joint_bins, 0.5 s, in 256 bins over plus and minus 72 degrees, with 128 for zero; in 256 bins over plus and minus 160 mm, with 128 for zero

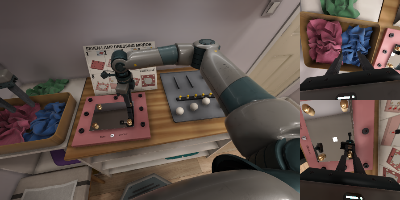R joints 86 23 -92 104 -94 88 -162, 565 -48 56, 0 0 -100, 90 -45 0, 23. L joints 83 57 -70 96 87 -104 44, 611 413 155, 0 0 -100, 12 -99 0, 60. Torso joints 644. Base. Head -19 49. Camera 130 -24 566, 62 -21 -76, -33 -95 0

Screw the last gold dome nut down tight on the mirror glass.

127 128 130 128 127 129 228 1 128 128 128 128 128 128 128 119 128 128 128 128 128 128
